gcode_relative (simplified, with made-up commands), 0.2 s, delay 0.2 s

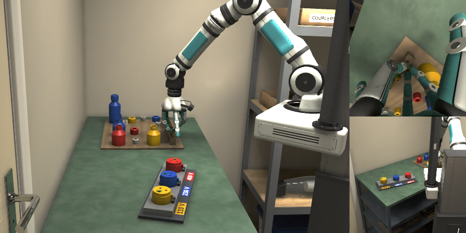R 583 62 75, 0 0 -100, 91 41 0, 5, tips 0 -10 146, 110 -36 131, 7 9 146, -6 9 146, -110 -36 131. Base. Camera -265 1391 581, 51 -81 -27, -84 -55 4

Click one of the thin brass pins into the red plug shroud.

G91 G1 X0.2 Y1.0 Z20.6 A0.0 B0.0 C0.0 S30.7
M100 (index) -3.5 1.1 2.5
M100 (little) 3.8 1.2 2.6
